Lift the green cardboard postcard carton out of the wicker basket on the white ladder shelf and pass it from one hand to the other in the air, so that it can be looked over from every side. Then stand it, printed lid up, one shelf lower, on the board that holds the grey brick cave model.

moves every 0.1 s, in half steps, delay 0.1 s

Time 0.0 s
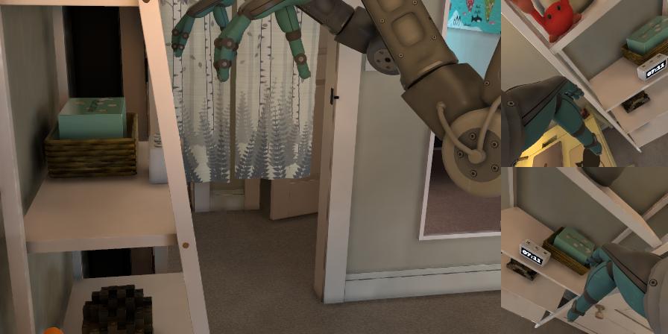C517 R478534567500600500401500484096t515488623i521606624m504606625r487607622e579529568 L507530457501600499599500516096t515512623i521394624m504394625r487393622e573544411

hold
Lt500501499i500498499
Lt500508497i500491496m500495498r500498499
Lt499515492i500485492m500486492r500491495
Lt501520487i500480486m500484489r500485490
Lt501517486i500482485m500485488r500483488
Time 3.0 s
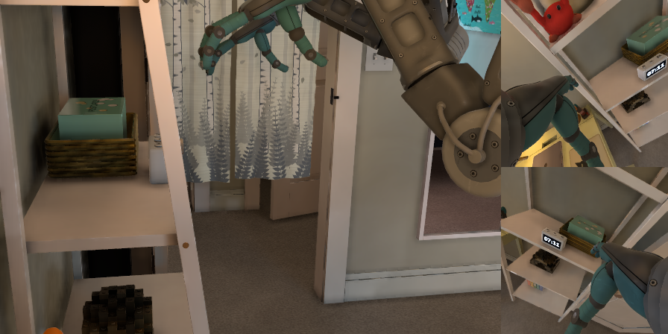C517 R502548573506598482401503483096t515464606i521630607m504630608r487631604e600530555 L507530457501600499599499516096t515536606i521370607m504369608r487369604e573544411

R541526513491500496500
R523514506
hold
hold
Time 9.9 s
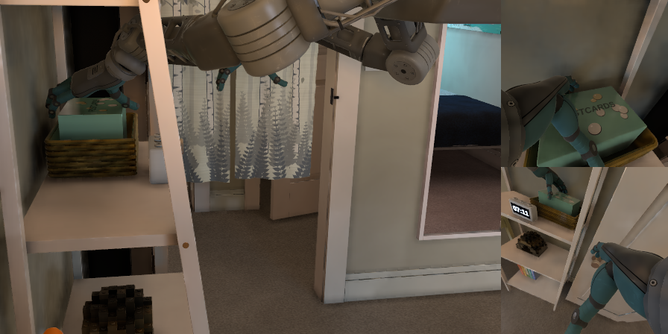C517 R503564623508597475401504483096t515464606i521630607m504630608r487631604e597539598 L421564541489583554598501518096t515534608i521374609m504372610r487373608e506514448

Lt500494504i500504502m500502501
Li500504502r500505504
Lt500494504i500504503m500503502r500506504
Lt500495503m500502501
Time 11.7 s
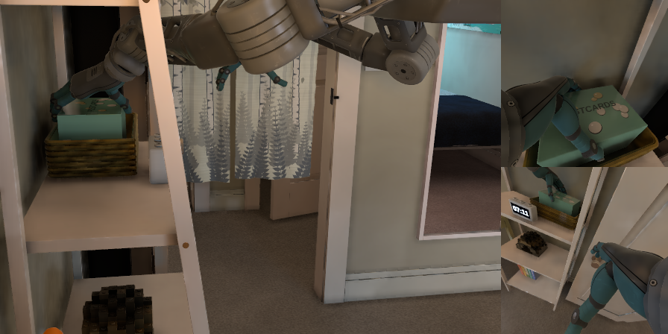C517 R503564623508597475401504483096t515464606i521630607m504630608r487631604e597539598 L421564541489583554598501519096t516520618i521384617m504382617r488380613e506513448

L500502500t499495502i500505503m500502501
hold
Lt500496502i499505503
Lt500495502i499506502m500502501r499502501e495492497
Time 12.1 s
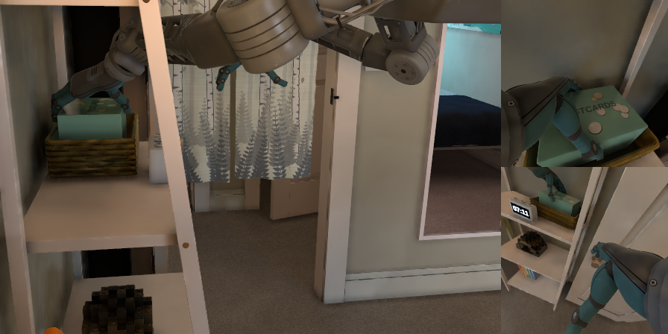C517 R503564623508597475401504483096t515464606i521630607m504630608r487631604e597539598 L421564541489584554598501519096t516518619i521384618m504384618r488380613e506513448

L502502499t501494502i499506502
Lm500502501
hold
hold
L502498501500500500500
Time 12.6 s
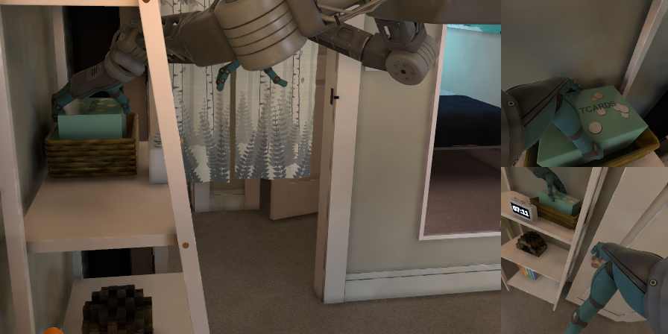C517 R503564623508597475401504483096t515464606i521630607m504630608r487631604e597539598 L421564541489584554598501519096t516517619i521385618m504385619r488381613e505512447

L504494501499500504500
L509488502498500509500
L511480503499500511500
L511476503498500515500
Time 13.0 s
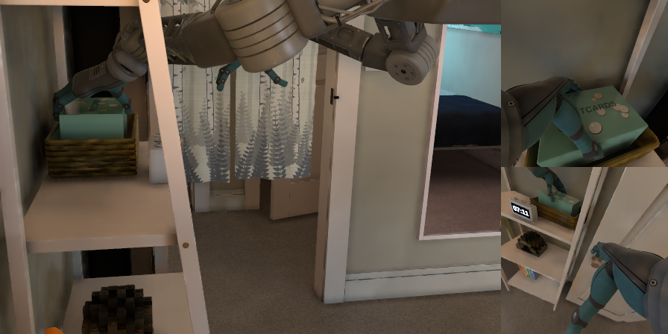C517 R504564623508597475401504483096t515464606i521630607m504630608r487631604e597539598 L422564541486584553598504519096t516518619i520386618m504385619r487381614e505513446

L513472502496500516500
L516468504497500518500i500504502m500501501e499496484
L518464503497500518500t502494502r500501501
L518462503497500518500
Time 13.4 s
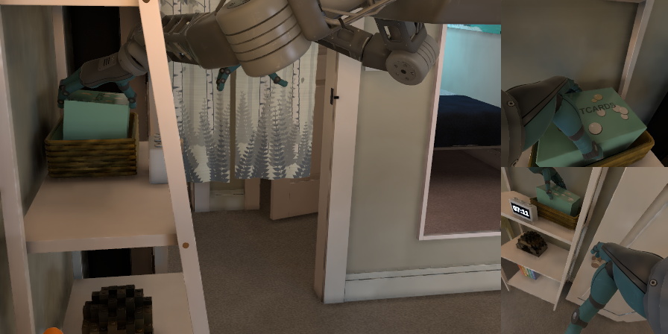C517 R504564623508597475401504483096t515464606i521630607m504630608r487631604e597539598 L425558542477583551597515519096t516518619i520386619m504386619r487381614e506514444

L520462503497500518500m500502500
L520458505497500518500t500493503m501502501r500502501
L521454507497500520500
L520452505497500520500e497494490
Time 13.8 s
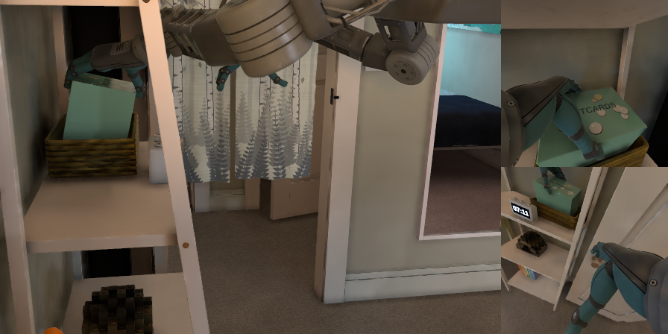C517 R504564623508597475401504483096t515464606i521630607m504630608r487631604e597539598 L428551542467581549594528518096t517518619i520386619m504386620r487382614e506514441

L522452504497500518500m500501500e497490488
L533456505496500516500e497494490
L547462511497500511500e500500494
L567476516e503508497
